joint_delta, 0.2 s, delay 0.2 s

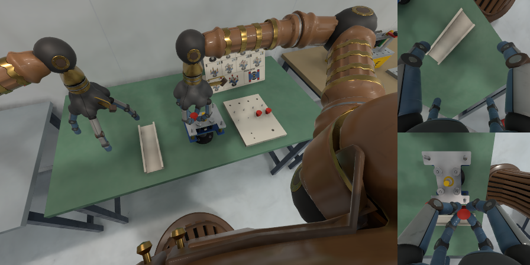R joints 50 94 -90 131 93 -87 -51, 511 -160 245, 0 -1 -100, -66 75 -1, 23, tips 0 -21 177, 21 0 177, 1 22 177, -21 -1 177. L joints 48 89 -88 118 -90 92 -113, 593 168 245, 0 0 -100, -100 6 0, 195, tips 0 110 179, 110 0 179, 0 -110 179, -109 0 179. Torso joints 357. Camera 103 -25 770, 52 -20 -83, -35 -94 0

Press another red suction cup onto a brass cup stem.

R481474448498448525518485t500524485i467499477m498465476r534502477 L501500500501500500500500t500499500i499500500m500501500r500500500
